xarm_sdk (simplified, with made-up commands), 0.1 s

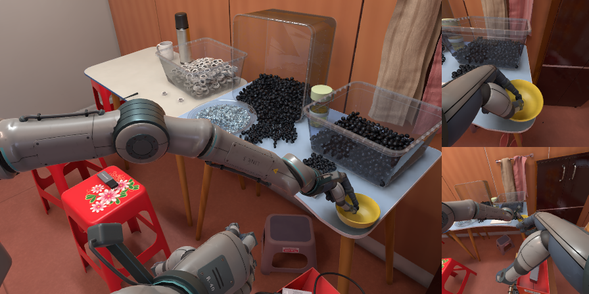R 450 37 308, -28 67 -69, 91 41 3, 93, tips 15 -10 122, 21 103 119, 4 105 123, -13 105 119, -28 101 98. L 808 327 50, 55 -33 -77, -52 -86 0, 0, tips 16 -38 122, 15 -65 123, 6 -33 78, -8 -30 70, -18 -31 63. Camera 484 -259 686, 1 81 -58, 100 -6 -6
right.set_servo_cartesian([450.5, 36.5, 308.5, 177.8, -46.3, 115.6])
right.set_gripper_position(850)
right.move_thumb(14.8, -9.7, 122.0)
right.move_index(21.3, 103.4, 119.1)
right.move_middle(3.9, 105.1, 122.9)
right.move_ring(-12.6, 105.4, 119.5)
right.move_little(-28.4, 101.5, 98.4)
left.set_servo_cartesian([808.3, 326.7, 50.1, 179.9, -39.6, -31.1])
left.set_gripper_position(0)
left.move_thumb(15.7, -37.6, 121.8)
left.move_index(15.3, -65.0, 122.6)
left.move_middle(6.5, -33.2, 78.2)
left.move_ring(-8.3, -29.8, 70.3)
left.move_little(-17.7, -30.8, 63.1)

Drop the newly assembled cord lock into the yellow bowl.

right.set_servo_cartesian([450.4, 36.5, 308.6, 177.7, -46.2, 115.6])
left.set_servo_cartesian([808.2, 326.7, 50.3, 179.8, -39.7, -31.1])
left.set_gripper_position(1)
left.move_thumb(15.7, -35.5, 121.8)
left.move_index(15.3, -67.0, 122.6)
left.move_middle(6.3, -33.2, 77.9)
left.move_ring(-8.9, -29.8, 69.9)
left.move_little(-17.2, -30.8, 62.5)
